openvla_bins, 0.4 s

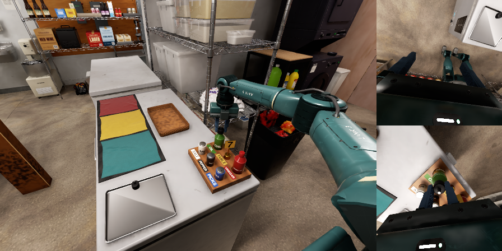R 146 15 720, 0 81 58, 100 4 -6, 28. L -408 144 182, 0 81 59, 91 -25 33, 110. Base. Head -24 36. Camera 1407, 0 -81 -58

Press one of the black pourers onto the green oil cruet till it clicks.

128 123 124 128 128 128 0 128 128 128 128 128 128 255 128 128 128 128 128
